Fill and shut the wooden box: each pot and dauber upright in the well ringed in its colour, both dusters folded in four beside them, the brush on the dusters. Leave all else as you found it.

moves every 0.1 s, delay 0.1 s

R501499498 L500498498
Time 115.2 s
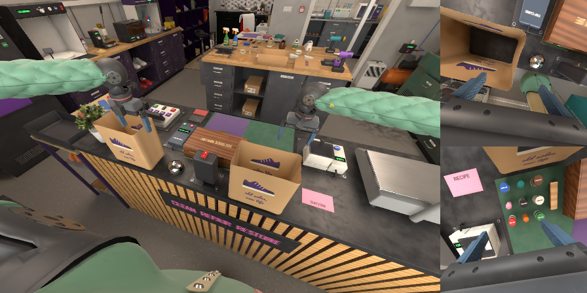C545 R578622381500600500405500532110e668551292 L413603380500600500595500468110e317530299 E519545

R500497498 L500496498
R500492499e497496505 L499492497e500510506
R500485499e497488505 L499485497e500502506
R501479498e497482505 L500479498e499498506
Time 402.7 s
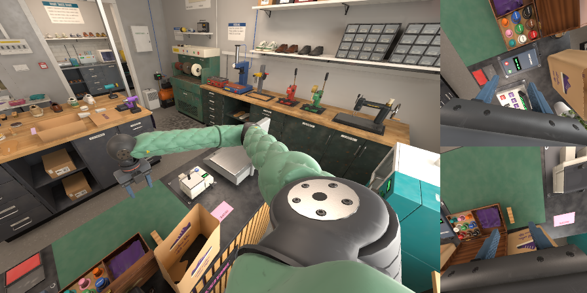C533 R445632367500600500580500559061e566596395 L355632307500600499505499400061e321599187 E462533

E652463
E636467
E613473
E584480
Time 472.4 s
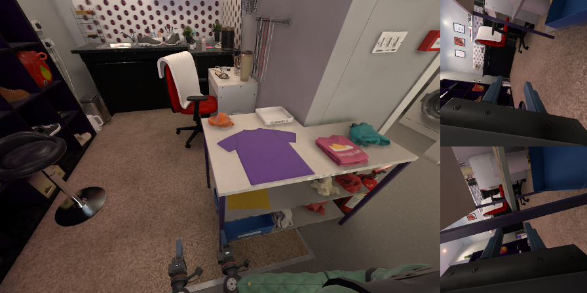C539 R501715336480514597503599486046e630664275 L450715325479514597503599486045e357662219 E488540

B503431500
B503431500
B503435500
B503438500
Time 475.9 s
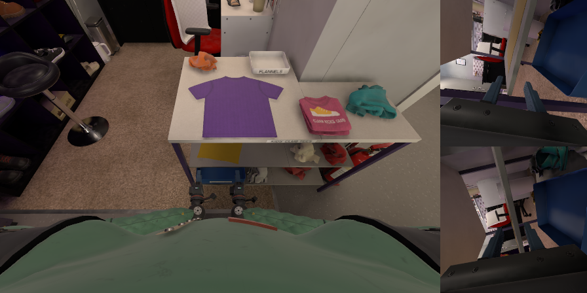C557 R521712341500514599500599486043e633660253 L469713341499514599500599486042e359657253 E500558

R498504510 L499502514
R499502511 L499500515
R499500512 L500499516
R500499513 L500499517e502499512
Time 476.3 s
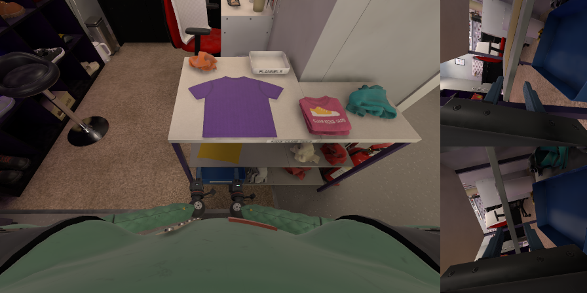C557 R520714345500514599500599486043e631661255 L469714348499514599500599486042e360657256 E500558

R500499514 L499499517
R500499514 L499499518
R500499513e498500511 L500499518
R500499514 L501499519500501500500
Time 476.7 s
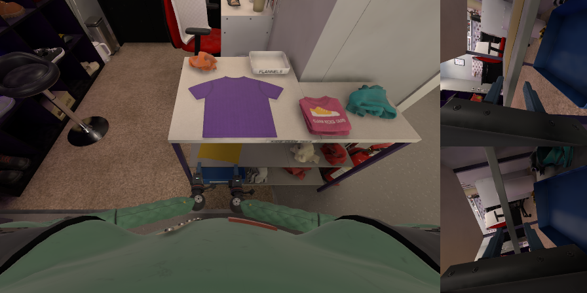C557 R520715351500514599500599486043e631661258 L468715356499514599500599486042e361657261 E500558

R500499515 L501499519
R500499512 L500499515
R501499508 L500498510
L500498505
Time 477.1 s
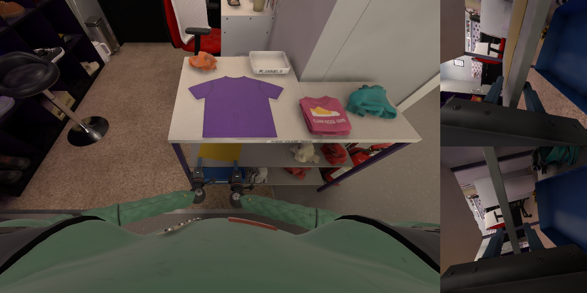C557 R520715357500514599500599486043e630661261 L469715363500514599500599486042e363657264 E500558

hold
R500498500
hold
hold
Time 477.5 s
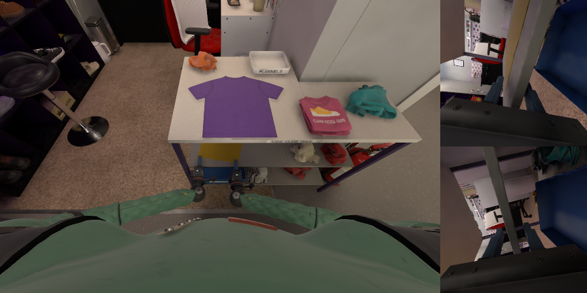C557 R520714358500514599500599486043e630661261 L469715364500514599500599486042e363657264 E500558

hold
L500499500
R500500500 L500499502
R500500501 L500499504
R500500502 L500500505
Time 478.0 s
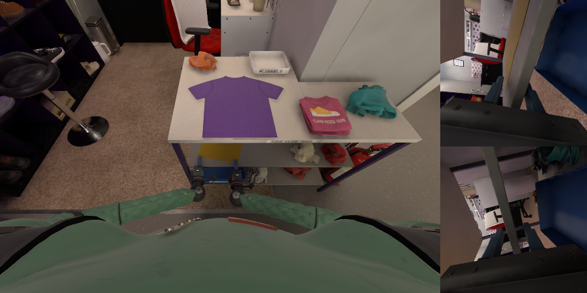C557 R520715358500514599500599486043e629661262 L469715365500514599500599486042e363657264 E500558

R500500502 L500500505
R500500501 L500500505
R500500501 L500500505e502500506
R500500502 L500500504e502500506
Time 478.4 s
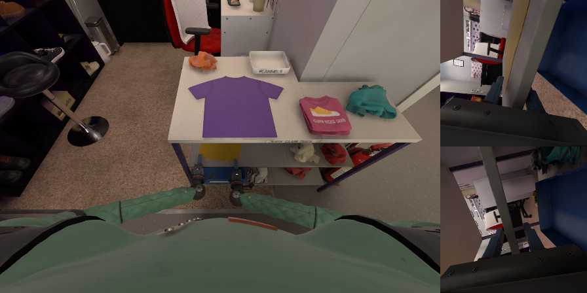C557 R520715359500514599500599486043e629661262 L469715367500514599500599486042e364658266 E500558

R500500502501500500500 L500500504500499500500e502500504
L500499503
hold
hold
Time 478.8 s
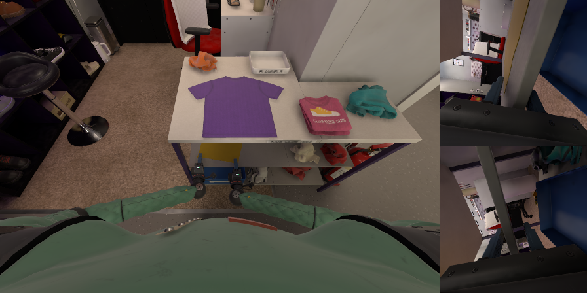C557 R520716360500513599500599487043e629661262 L468716369499514599500599486042e364658267 E500558

hold
L500499500
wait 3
R500500500 L500500500
R500501500 L500501500
R500502500 L500501499
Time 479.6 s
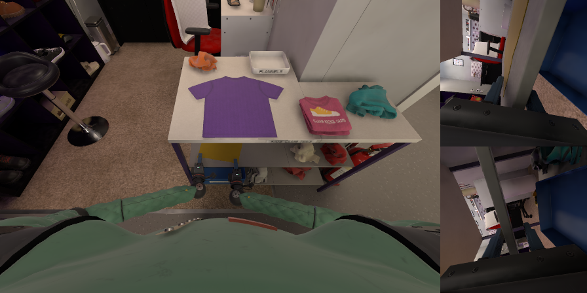C557 R520716360500513599500599487043e628662262 L468716369499514599500599486042e364658267 E500558

R500502499 L500501499
hold
hold
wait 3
R500500497 L500500496
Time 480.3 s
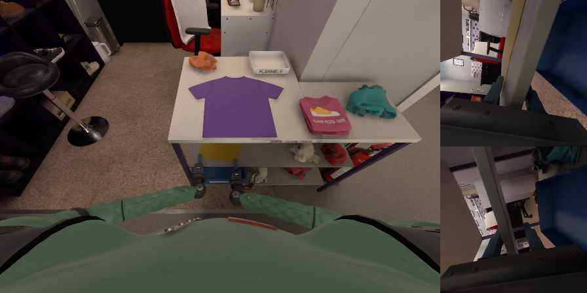C557 R520717360500513599500599487044e628662262 L468717369499514599500599486042e365658267 E500558

R501500496 L500500492
R501500495 L500500491
R500500494 L500500490
R500500494 L500500490
